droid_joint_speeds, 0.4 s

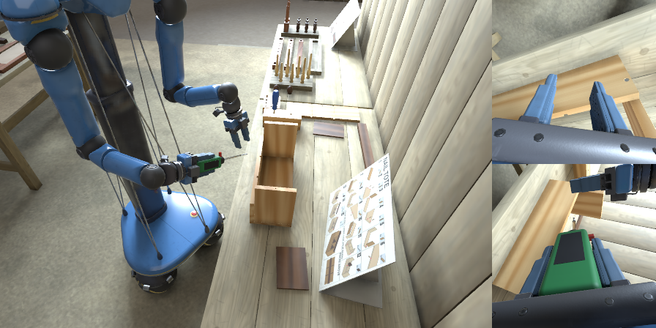R joints -5 -8 111 68 -81 0, 415 19 215, 15 93 -33, -24 36 90, 46. L joints 4 -16 131 -2 -101 -5, 375 243 147, 25 5 -97, 0 100 5, 45. Torso joints 716. Base. Camera 1033 -523 993, -46 55 -69, 77 64 -1

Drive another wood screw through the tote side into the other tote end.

[0.30, -0.46, -0.30, 0.75, 0.50, -0.74, 0.61, -0.20, 0.60, -0.39, -0.05, 0.00, 0.33, 0.52, 0.000, 0.000, 0.000, 0.000]
